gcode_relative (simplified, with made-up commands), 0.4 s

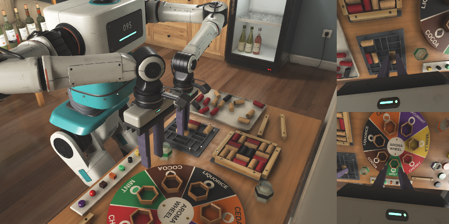R 400 -300 167, 0 0 -100, -17 -99 0, 40. L 360 -17 53, 0 0 -100, -8 -100 0, 20. Base. Camera 688 -773 668, -38 75 -55, 89 45 -1

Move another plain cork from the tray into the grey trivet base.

T2 G91 G1 X-0.1 Y0.6 Z-20.9 A0.0 B-0.5 C0.0 S13.5
